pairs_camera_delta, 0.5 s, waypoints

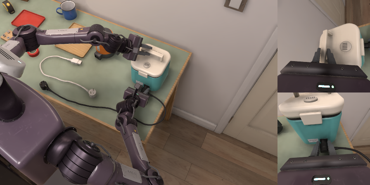R 26 -17 1384, 39 -40 83, 89 39 -24, 26. L 44 -198 1333, 75 5 66, -32 90 30, 21. Camera 1230, 1 -51 -86

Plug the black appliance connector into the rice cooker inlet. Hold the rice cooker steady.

R: position x=+6 y=-9 z=+6 rotation rx=+0.4 ry=-0.3 rz=+0.6 grip=-26 | L: position x=+3 y=+6 z=+10 rotation rx=-0.5 ry=-0.5 rz=+0.4 grip=-20
